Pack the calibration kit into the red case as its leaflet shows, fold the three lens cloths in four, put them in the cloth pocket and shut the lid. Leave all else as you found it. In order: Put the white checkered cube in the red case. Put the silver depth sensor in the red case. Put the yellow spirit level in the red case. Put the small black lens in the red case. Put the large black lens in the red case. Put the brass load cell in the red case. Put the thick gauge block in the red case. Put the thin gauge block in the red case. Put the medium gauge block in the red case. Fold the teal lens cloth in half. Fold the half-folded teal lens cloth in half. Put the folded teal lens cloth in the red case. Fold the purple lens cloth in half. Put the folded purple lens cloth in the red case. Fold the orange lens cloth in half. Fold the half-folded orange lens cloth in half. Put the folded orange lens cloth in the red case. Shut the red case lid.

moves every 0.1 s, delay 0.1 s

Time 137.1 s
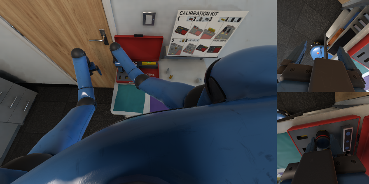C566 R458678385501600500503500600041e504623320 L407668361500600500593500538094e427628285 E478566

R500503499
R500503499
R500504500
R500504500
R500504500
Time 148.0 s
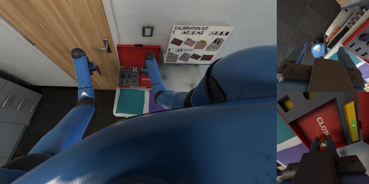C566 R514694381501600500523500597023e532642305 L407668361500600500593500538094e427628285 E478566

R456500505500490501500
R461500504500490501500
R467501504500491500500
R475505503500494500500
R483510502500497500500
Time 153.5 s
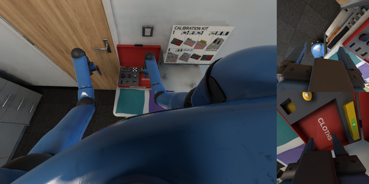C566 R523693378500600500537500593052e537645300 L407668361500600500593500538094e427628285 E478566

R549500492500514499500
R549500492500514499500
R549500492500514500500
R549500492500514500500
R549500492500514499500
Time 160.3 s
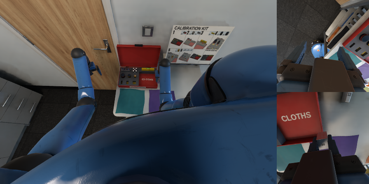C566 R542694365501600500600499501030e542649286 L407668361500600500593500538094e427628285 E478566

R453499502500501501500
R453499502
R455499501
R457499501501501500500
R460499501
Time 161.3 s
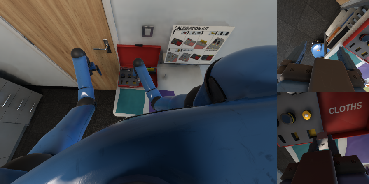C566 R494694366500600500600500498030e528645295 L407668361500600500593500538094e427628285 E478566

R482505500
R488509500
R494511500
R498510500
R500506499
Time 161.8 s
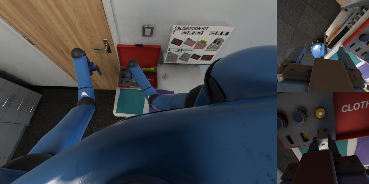C566 R487699367501600500600499497030e526644297 L407668361500600500593500538094e427628285 E478566

hold
hold
hold
R501498500
R501499501
R501499501
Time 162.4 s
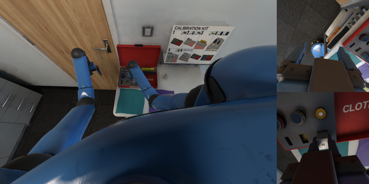C566 R487701367500600500600500497030e526644297 L407668361500600500593500538094e427628285 E478566

hold
R500499500
R500501500
R500502500
R500502500
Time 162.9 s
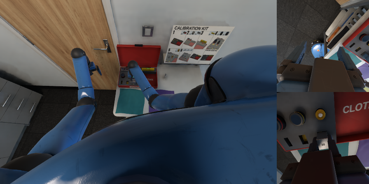C566 R487702367500600500600500497030e526644297 L407668361500600500593500538094e427628285 E478566

R500502500
R500503499
R500504499
R500504499
R500502500
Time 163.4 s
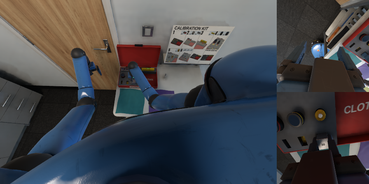C566 R487704367500600500600500497030e526644297 L407668361500600500593500538094e427628285 E478566

R500502500
R500502500
hold
R500500499
R500501499
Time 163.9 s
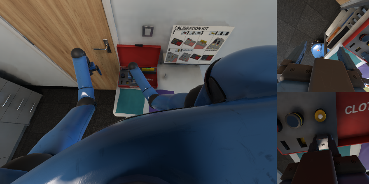C566 R487706367500600500600500497030e526644297 L407668361500600500593500538094e427628285 E478566

hold
R500500500
hold
hold
R500499500
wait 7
R500499500500500500514
hold
hold
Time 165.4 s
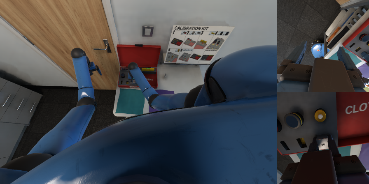C566 R487706367500600500600500497030e526644297 L407668361500600500593500538094e427628285 E478566

hold
R500500499
hold
hold
hold
R501494500500500500496
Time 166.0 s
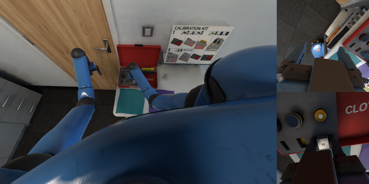C566 R487706367500600500600500497044e526644297 L407668361500600500593500538094e427628285 E478566

R501488500
R501482500
R503478500
R512478500501501500500
R522481501502502500500
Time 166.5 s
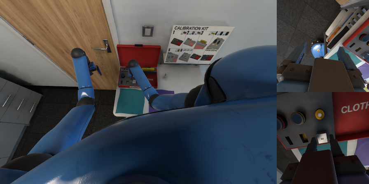C566 R490696367500600501600500496040e527645296 L407668361500600500593500538094e427628285 E478566

R533488503503503500500
R541495504504504499500
R546499504504504499500
R547500504505504499500
R548500505505504499500
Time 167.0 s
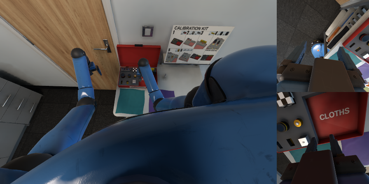C566 R512693369501600509599500489040e535648289 L407668361500600500593500538094e427628285 E478566

R548500506505504499500
R547500508505505499500
R547501510504505499500
R547502512504505499500
R546503514503504499500
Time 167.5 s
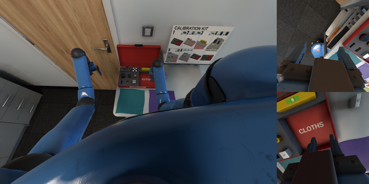C566 R538694374503599517598500481040e541649286 L407668361500600500593500538094e427628285 E478566

R545504516503504499500
R543504518503505499500
R541505519503505498500
R538507519503505498500
R529515516
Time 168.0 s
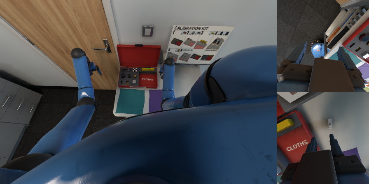C566 R559696383506598521596500473040e545648291 L407668361500600500593500538094e427628285 E478566

R518522512
R508524509
R503523506500501500500
R501519504
R500514503
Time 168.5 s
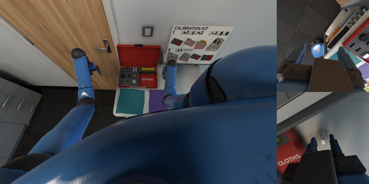C566 R567709389507598521596500471040e548645298 L407668361500600500593500538094e427628285 E478566

R500507501
R500502500
hold
hold
R499499500501500500467
hold
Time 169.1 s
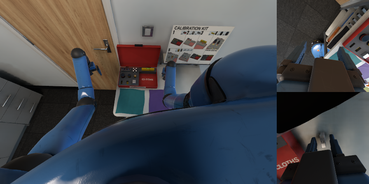C566 R567711389507597521596500471040e548645298 L407668361500600500593500538094e427628285 E478566

hold
hold
hold
hold
hold
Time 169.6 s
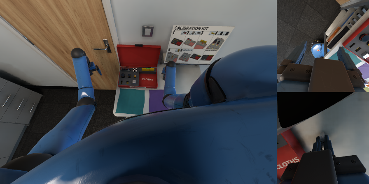C566 R567711389507597522596500471012e548645298 L407668361500600500593500538094e427628285 E478566

hold
R500495498
R500489496
R500483495
R500479494
R499476493
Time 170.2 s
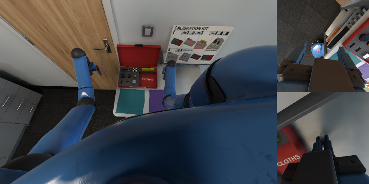C566 R567706387507597522596500471012e548646295 L407668361500600500593500538094e427628285 E478566

R497475491
R489475489499499500500
R480477489500498500500
R470484488500496500500
R462492487500495500500
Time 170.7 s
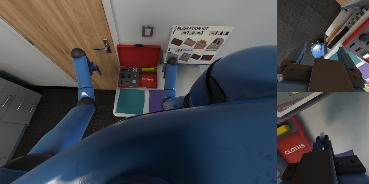C566 R562694383507597522596500472012e546648291 L407668361500600500593500538094e427628285 E478566

R457496488500495500500
R455497488500494500500
R454497487500494500500
R454498488500494501500
R454498488500494501500
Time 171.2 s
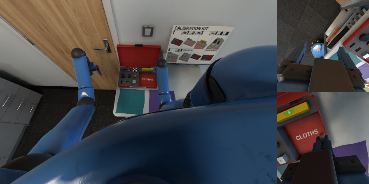C566 R536691375505597523599499483012e541650283 L407668361500600500593500538094e427628285 E478566

R454498488500494500500
R454498489500494500500
R454498491500494501500
R453498492500495501500
R453498493500496500500
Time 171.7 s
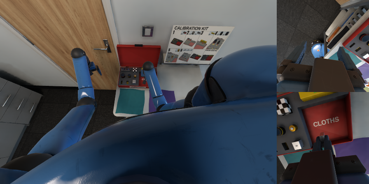C566 R510690369502597523600499494012e536649283 L407668361500600500593500538094e427628285 E478566

R453499494
R453499495
R453499497500500501500
R453499499
R455499500
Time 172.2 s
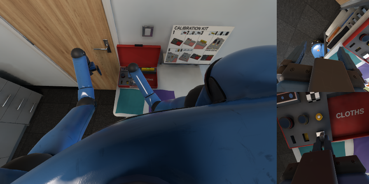C566 R484690367502597523600499497012e526647289 L407668361500600500593500538094e427628285 E478566

R457499500
R461500500
R464500501
R469503501
R475507500
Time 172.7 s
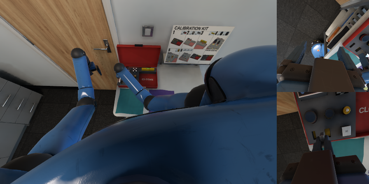C566 R462691367502597523600499497012e515642296 L407668361500600500593500538094e427628285 E478566

R484513500
R492516500
R497515500
R500512499
R501507499
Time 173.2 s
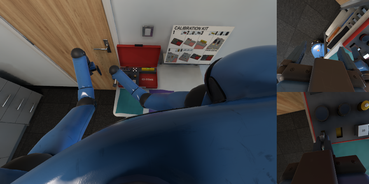C566 R456698367501597523600499497012e512640297 L407668361500600500593500538094e427628285 E478566

hold
R500499500
hold
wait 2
R501499501
R501500502
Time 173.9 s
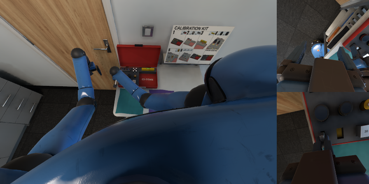C566 R456700367501597523600500497012e512640297 L407668361500600500593500538094e427628285 E478566

R501501501
R500501500
R500502499
R500502499
R500503500
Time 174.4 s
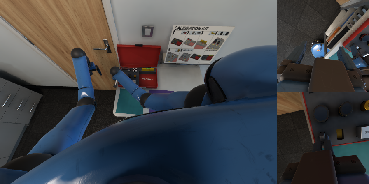C566 R456701368501597523600500497012e512640297 L407668361500600500593500538094e427628285 E478566

R500504500
R500504500
R501504499
R501504499
R500504500
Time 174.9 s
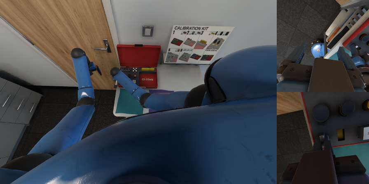C566 R456704368501597523600500497012e512640297 L407668361500600500593500538094e427628285 E478566

R500503500
R500502500
hold
R500501500
R500501499
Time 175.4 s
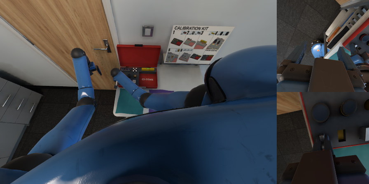C566 R456705368501597523600500497012e512640298 L407668361500600500593500538094e427628285 E478566

R500501499
R500501499
hold
hold
R500502500500500500517
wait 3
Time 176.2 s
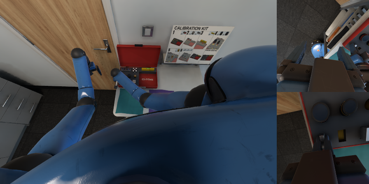C566 R456706368501597524600500497015e511640298 L407668361500600500593500538094e427628286 E478566

hold
hold
hold
hold
R500496500500500500516 L501501497500502500460
R500489500 L503502493500504500460
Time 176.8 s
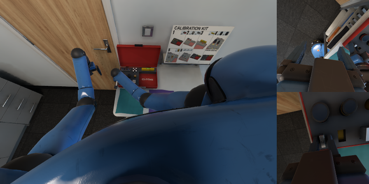C566 R456705368501597524600500497029e511640298 L407668361500600500593500537094e427628286 E478566

R500482500 L505503490501506500460
R502479499 L506503488501507500460
R507477498 L507504486502509501469
R513477498 L507504485503510501500
R523482496498499500500 L508506482503511501500
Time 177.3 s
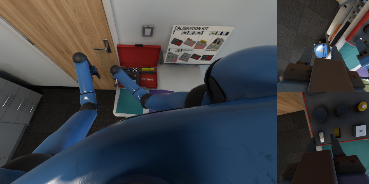C566 R459694367501597524600500497044e514641296 L410670353499600504598500522046e430635277 E478566

R533489494497498500500 L509506481503512502500
R539496493497497499500 L511507478502514502500
R543499492497497499500 L512508475501515501500
R546500492498498500500 L513509474501516501500
R547500491498498500500 L513509473501517501500
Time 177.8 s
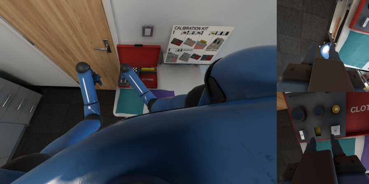C566 R481691363500598519600500502044e527647288 L416674341498600508600502495041e434643263 E478566

R547500491497498499500 L513509472500517501500
R546500491497498499500 L513508472500517501500
R546500492497498499500 L513509473499517501500
R547500492497497499500 L513509473499516501500
R547500492497497499500 L513509473499516501500
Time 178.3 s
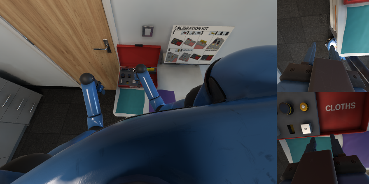C566 R507691359499599513600500507044e537650279 L423679326499600509593504463041e439649247 E478566

R547500491497498499500 L512509472499517501500
R547500491497498499500 L512509472499517501500
R547500491497498499500 L513508472499517501500
R547500492498498499500 L513509472498517501500
R546500492498497499500 L513509473498516501500
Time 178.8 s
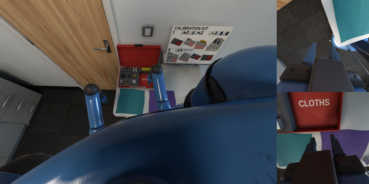C566 R533691354499600508599500511044e542651272 L430684310499600507576505435041e442651231 E478566

R546500492497497499500 L513508473498516501500
R545500492497498499500 L512508474497516500500
R542500493497498499500 L511508476497514500500
R538500493498498499500 L510507478497513500500
R534500495498499499500 L509506480497512500500
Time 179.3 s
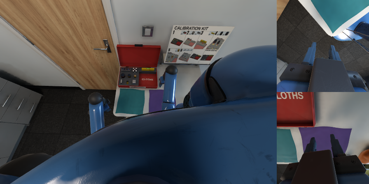C566 R556691349499600504599500516044e543651271 L437689296499600503554502416041e443651218 E478566

R530500495498499499500 L508505482498510500500
R526500496498499499500 L506505485498509500500
R522500496499499499500 L505504487499508500500
R517499497499499499500 L505503490500506499500
R513499498499499499500 L504502492500505499500
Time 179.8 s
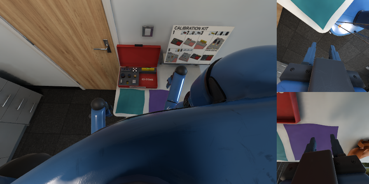C566 R569691347500600501598500518044e545651273 L440691288500600500540500408041e443650210 E478566

R508500499 L502502495
hold
L500500500
hold
B500500499
B500504491
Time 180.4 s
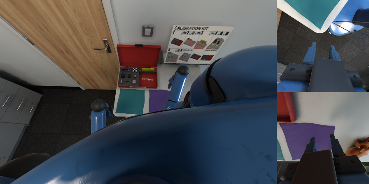C566 R572691347500600500598500519044e545651273 L441692287500600500537500407041e443649209 E478566

B500510477
B500516462
L498500499500500500500 B500521449
B500525439
B500527434
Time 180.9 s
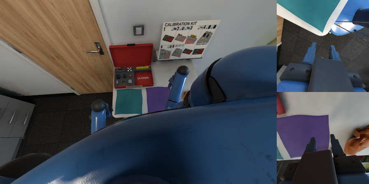C566 R571691347500600500598500519044e545651273 L441692287500600500537500407041e443649209 E478566

B500528433
B500526436
B500523442
B500518454
B500513468
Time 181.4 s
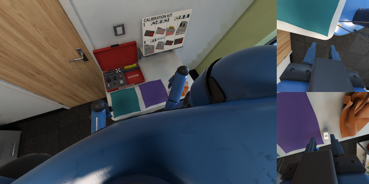C566 R572691347500600501598500519044e545651274 L441692287500600500537500407041e444649209 E478566

B500506484
hold
hold
hold
hold
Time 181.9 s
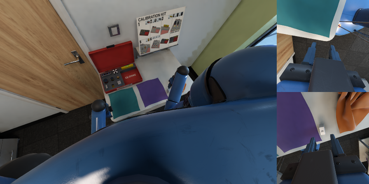C566 R571691347500600500598500518044e545651273 L441692287500600500537500407041e443649209 E478566

hold
R499506500
R499515500
R499523500
R500528500
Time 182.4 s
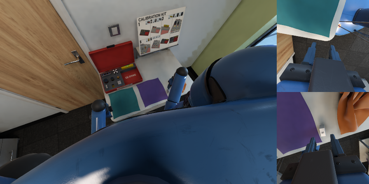C566 R571697347500600500598500518044e545651272 L441692287500600500537500407041e443649209 E478566

R500530500
R499528500500500500500
R499523500
R500517500
R500509500
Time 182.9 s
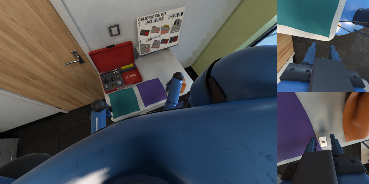C566 R571710347500600500598500518044e544651272 L441692287500600500537500407041e443649209 E478566

hold
R500500500
hold
R500500500500500500467
hold
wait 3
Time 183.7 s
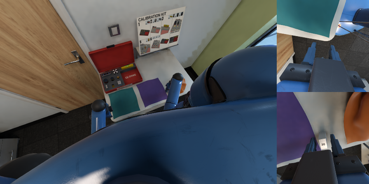C566 R571712347500600500598500518033e544651271 L441692287500600500537500407041e443649209 E478566

hold
hold
hold
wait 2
R500494500
R500487500
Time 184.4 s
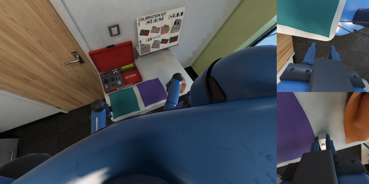C566 R571711347500600500598500518020e544651271 L441692287500600500537500407041e443649209 E478566

R500482500
R500479499
R499476500
R496474500
R488474501
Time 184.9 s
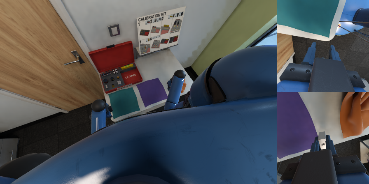C566 R570699347500600500598500519020e544651272 L441692287500600500537500407041e443649209 E478566

R479477502500499500500
R469485502500498500500
R462493502500497501500
R457497504500497501500
R453498504500497500500
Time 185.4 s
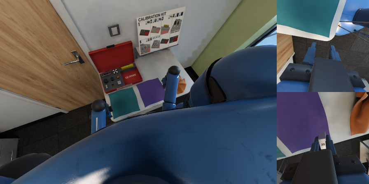C566 R553692348500600500597500522020e543651271 L441692287500600500537500407041e443649209 E478566

R451499504500497500500
R451499504500497501500
R451499504500498501500
R451498504500498501500
R451498504500497501500
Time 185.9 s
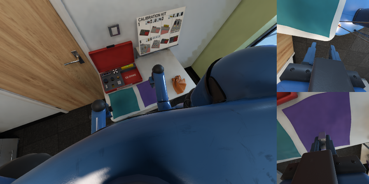C566 R526692350501600500596499527020e541651274 L441692287500600500537500407041e443649209 E478566

R450499504500497501500
R450499504500497501500
R451498504500497500500
R451498504500497500500
R450498504500496501500
